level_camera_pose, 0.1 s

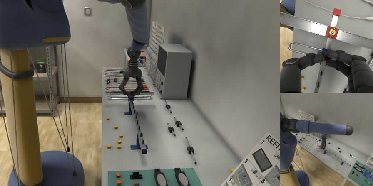R -20 571 1417, -2 100 0, 95 1 31, 5, tips 0 -17 159, 15 9 159, -15 12 161. Base. Camera 676, 2 37 93, 100 -6 0
R495643604498600500595501531005t500500500i500500500m500500500 B500500500

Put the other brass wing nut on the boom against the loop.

R495637605499600500588501547012t500496500i500504500m500504500
